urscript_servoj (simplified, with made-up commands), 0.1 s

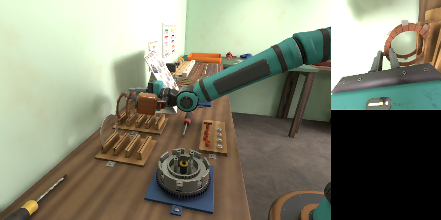R joints -6 9 111 -2 -30 -88, 917 97 126, 99 12 0, 0 1 -100, 19. Camera 532 744 371, 32 -86 -39, -93 -36 1
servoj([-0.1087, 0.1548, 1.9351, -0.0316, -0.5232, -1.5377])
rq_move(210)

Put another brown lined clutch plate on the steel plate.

servoj([-0.1145, 0.1232, 1.9101, -0.0410, -0.4656, -1.5288])
rq_move(255)
